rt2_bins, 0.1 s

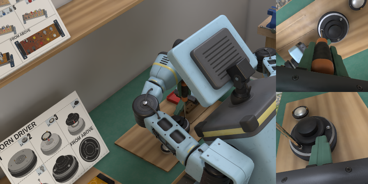R 489 -89 68, 0 85 -53, 100 1 1, 0. L 443 -85 203, -1 2 -100, 67 74 1, 29. Base. Camera -456 1145 1360, 55 -58 -60, -76 -64 -7

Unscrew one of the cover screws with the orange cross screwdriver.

0 128 128 128 128 128 128 255 128 127 128 129 128 172 255 128 128 128
